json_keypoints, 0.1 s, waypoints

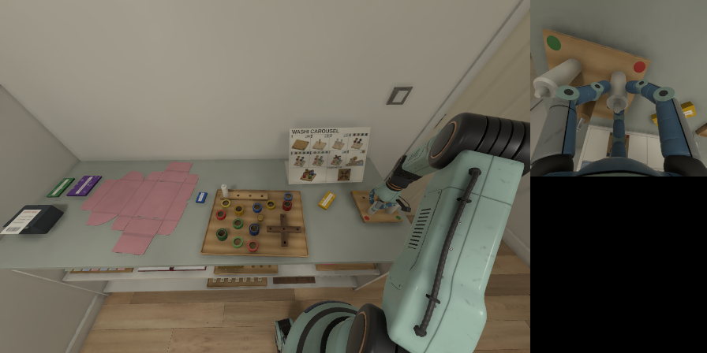R 420 -361 80, 2 -2 -100, 36 93 -1, 27, tips 0 -22 145, 17 10 146, -19 12 146. Base. Head -8 48. Camera 48 199 766, 67 -9 -74, -13 -99 0
{"arm": {"points": [418.1, -359.0, 199.5, 412.0, -382.6, 79.8, 428.8, -339.2, 79.4], "thumb": [0.0, -21.8, 145.3], "index": [16.9, 10.2, 146.0], "middle": [-18.9, 11.6, 146.3]}, "base": [0.0, 0.0, 0.000], "head": [-0.132, 0.832]}

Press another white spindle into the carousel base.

{"arm": {"points": [424.0, -343.7, 254.5, 413.1, -373.7, 134.8, 435.7, -315.8, 134.3], "thumb": [0.0, -29.4, 145.8], "index": [26.0, 14.9, 146.3], "middle": [-24.9, 14.5, 145.8]}, "head": [-0.120, 0.832]}
